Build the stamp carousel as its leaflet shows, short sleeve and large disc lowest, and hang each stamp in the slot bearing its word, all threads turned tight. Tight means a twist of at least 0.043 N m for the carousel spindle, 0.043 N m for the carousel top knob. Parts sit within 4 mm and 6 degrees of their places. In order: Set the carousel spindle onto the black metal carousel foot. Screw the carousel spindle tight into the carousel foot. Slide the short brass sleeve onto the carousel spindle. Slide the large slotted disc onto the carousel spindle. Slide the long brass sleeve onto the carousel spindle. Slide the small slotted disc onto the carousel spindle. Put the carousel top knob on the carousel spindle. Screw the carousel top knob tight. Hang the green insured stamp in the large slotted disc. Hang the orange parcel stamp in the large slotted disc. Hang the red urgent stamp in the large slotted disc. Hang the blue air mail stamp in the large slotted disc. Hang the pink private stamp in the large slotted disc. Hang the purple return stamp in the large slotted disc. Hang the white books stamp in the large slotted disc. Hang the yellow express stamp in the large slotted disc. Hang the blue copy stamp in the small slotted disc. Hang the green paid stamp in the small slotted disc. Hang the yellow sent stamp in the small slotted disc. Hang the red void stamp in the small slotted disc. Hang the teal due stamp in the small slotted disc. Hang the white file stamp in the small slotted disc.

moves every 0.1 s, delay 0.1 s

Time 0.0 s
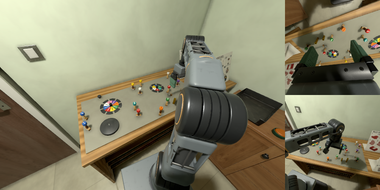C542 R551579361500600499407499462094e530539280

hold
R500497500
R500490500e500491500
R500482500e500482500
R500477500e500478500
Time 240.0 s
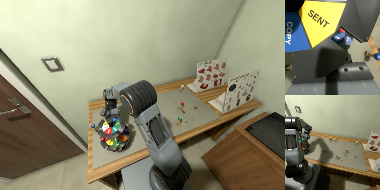C542 R453638331508577436401500488038e496555308

R500492508500499500500
R504488516500496500500
R509486524500491500500
R519488535500482500500
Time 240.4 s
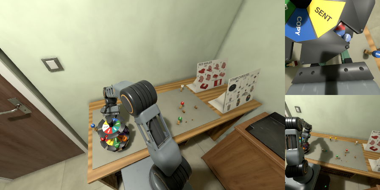C542 R454635335509577436401500485038e497555310

R529492544500474500500
R534497547500468499500
R534499547501465499500
R531502542501464499500
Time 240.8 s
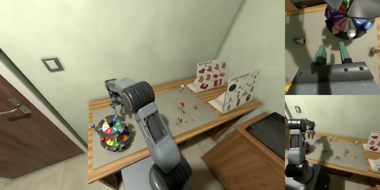C542 R465632353531577444413500451038e495561317

R528504538500464499500
R526505536500464500500
R524505536500464500500
R524505536501463499500
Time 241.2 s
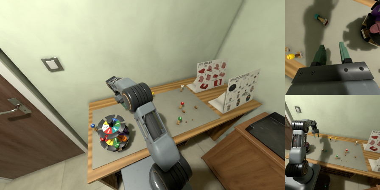C542 R477633370555577468450499413038e495565321

R523506536501463499500
R522506536501464500500
R522506538501464500500
R523506541500463500500
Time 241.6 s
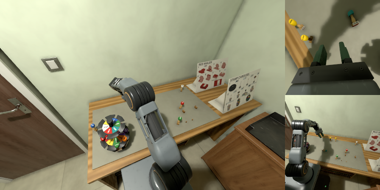C542 R487635386564577501502500400038e497563320

R524506543500464500500
R523507542501465500500
R521506539501467500500
R515504529501475500500
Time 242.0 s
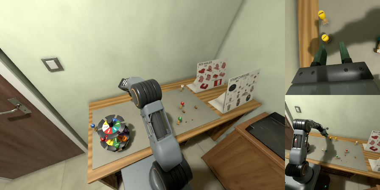C542 R498638405555577534553499415038e504560321

R510503519500483500500
R504502509500491500500
hold
hold
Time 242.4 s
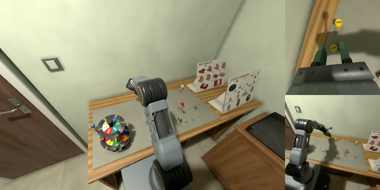C542 R503640414544577547574499433038e508559322

hold
R503506503500500501500
R505512506
R506518506
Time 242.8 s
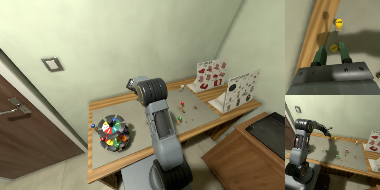C542 R503641415543577548574500433038e508560322

R505520504
R503516503
R501510502
R500505500
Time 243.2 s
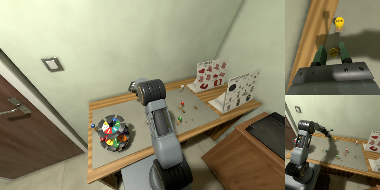C542 R505648417543577547574500433038e508564326

hold
R500500500500499500500
R500500500500499500462
R500500500
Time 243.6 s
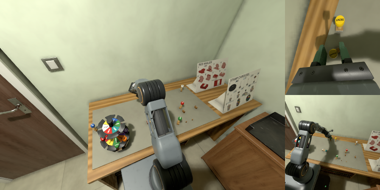C542 R505650417543577548574500433038e508564327

hold
hold
hold
hold
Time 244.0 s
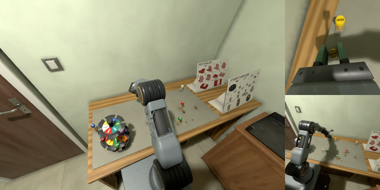C542 R505650417543577548575500433026e508564327

hold
hold
R500496499
R500491497
R500483490
